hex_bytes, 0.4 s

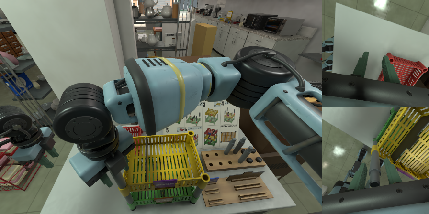R -112 339 142, 1 100 -1, 64 0 77, 40. L -410 463 244, 0 100 -1, -17 1 99, 32. Base. Head -7 40. Camera 657, 0 64 77, 100 0 0

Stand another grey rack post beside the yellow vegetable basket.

7DA82F4CE800800800A35800800800800800800B62800800800800800
